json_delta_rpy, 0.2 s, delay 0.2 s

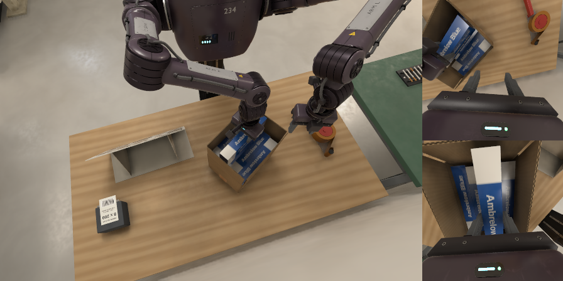R 407 57 300, 0 0 -100, -79 -61 0, 43. L 471 222 428, 1 0 -100, 24 97 0, 56. Base. Camera 722 -107 1069, -38 4 -92, 16 99 -3

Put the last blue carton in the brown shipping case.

{"right": {"position": {"x": -0.2, "y": -0.5, "z": -23.5}, "grip": 0.27}, "left": {"position": {"x": -0.4, "y": 0.1, "z": 0.1}}}
